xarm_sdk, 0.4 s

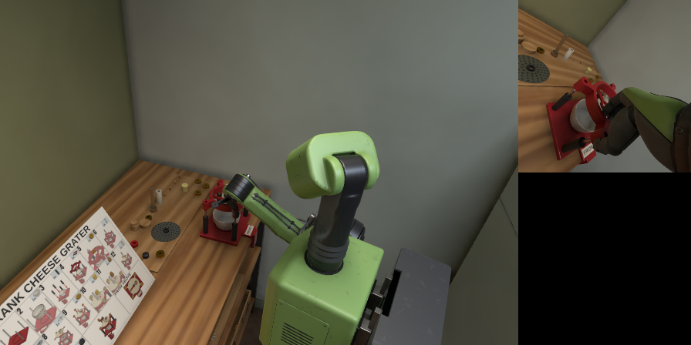R 464 -399 1014, -9 -24 -97, 76 -65 8, 39, tips 15 20 124, 24 73 125, 6 73 126, -10 43 56. Base. Camera -33 474 1849, 36 -75 -56, -87 -48 9
arm.set_servo_cartesian([464.1, -399.1, 1013.9, 175.0, 13.8, 48.4])
arm.set_gripper_position(342)
arm.move_thumb(15.3, 19.7, 124.4)
arm.move_index(23.7, 73.2, 125.4)
arm.move_middle(5.6, 73.3, 125.5)
arm.move_ring(-10.1, 43.1, 55.7)
base.move(0.0, 0.0, 0.0)

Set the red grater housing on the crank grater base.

arm.set_servo_cartesian([463.2, -399.6, 1002.7, 174.4, 13.8, 48.1])
arm.set_gripper_position(211)
arm.move_thumb(19.8, 47.8, 117.1)
arm.move_index(22.7, 58.1, 122.1)
arm.move_middle(4.7, 58.4, 120.5)
arm.move_ring(-10.0, 43.2, 55.7)
